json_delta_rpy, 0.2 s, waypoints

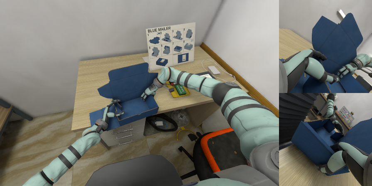R 506 -170 24, -1 4 -100, -15 99 4, 32, tips 13 20 104, 18 64 105, 3 65 105. L 447 9 73, 18 -98 -4, -98 -18 -10, 64, tips 19 -4 105, 18 -78 106, 9 -83 105. Base. Head -12 47. Camera 122 -17 621, 59 -14 -80, -21 -98 2

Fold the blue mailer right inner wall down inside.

{"right": {"position": {"x": 0.6, "y": -2.9, "z": -3.6}, "rotation": {"roll": -2.4, "pitch": -0.3, "yaw": 0.0}, "grip": 0.26, "thumb": {"thumb_x": 0.0, "thumb_y": 7.7, "thumb_z": -2.1}, "index": {"index_x": 0.0, "index_y": -6.0, "index_z": -1.1}, "middle": {"middle_x": 0.0, "middle_y": -3.3, "middle_z": -1.0}}, "left": {"position": {"x": -0.5, "y": 0.3, "z": -8.4}, "rotation": {"roll": -0.5, "pitch": 0.8, "yaw": 0.1}, "grip": 0.76, "thumb": {"thumb_x": -6.0, "thumb_y": -0.1, "thumb_z": -0.3}, "index": {"index_x": -1.0, "index_y": 1.6, "index_z": 0.0}, "middle": {"middle_x": -5.9, "middle_y": 3.9, "middle_z": -0.1}}}
